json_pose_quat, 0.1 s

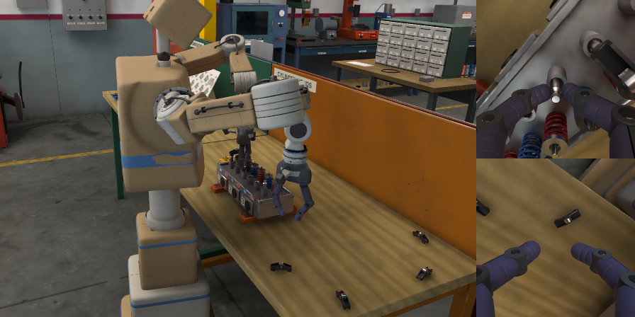R 291 -351 202, 0 0 -100, -65 76 0, 28, tips 0 -22 146, 0 22 146. L 306 134 134, -1 -1 -100, 57 82 -2, 7, tips 0 13 145, 0 -11 146. Base. Camera -116 -1287 750, 25 90 -37, 97 -26 3
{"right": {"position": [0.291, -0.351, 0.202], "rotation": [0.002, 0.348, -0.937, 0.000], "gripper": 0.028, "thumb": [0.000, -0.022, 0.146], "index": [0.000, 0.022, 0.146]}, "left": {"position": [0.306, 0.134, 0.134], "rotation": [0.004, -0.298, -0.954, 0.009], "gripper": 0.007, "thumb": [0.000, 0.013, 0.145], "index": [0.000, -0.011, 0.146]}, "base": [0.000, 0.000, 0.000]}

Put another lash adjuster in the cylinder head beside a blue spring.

{"right": {"rotation": [0.001, 0.348, -0.937, 0.000], "gripper": 0.027, "thumb": [0.000, -0.023, 0.146], "index": [0.000, 0.022, 0.147]}, "left": {"rotation": [0.003, -0.298, -0.955, 0.008], "gripper": 0.000, "thumb": [0.000, 0.008, 0.143], "index": [0.000, -0.002, 0.142]}}
